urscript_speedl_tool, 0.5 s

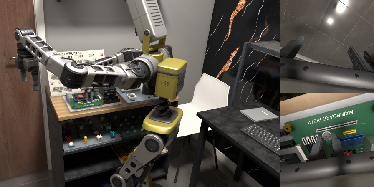R -274 752 1524, 0 100 0, -89 0 -45, 22. L -444 466 1053, 0 100 0, 69 0 -72, 110. Base. Camera 798, 3 41 91, 100 -7 0

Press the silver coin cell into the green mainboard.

speedl(in_tool([0.001, -0.001, -0.003, 0.00, 0.00, 0.00]), a=5) # right
rq_move(210) # right
speedl(in_tool([0.000, 0.000, 0.000, 0.00, 0.00, 0.00]), a=5) # left
rq_move(0) # left
set_base([0.000, 0.000, 0.000])
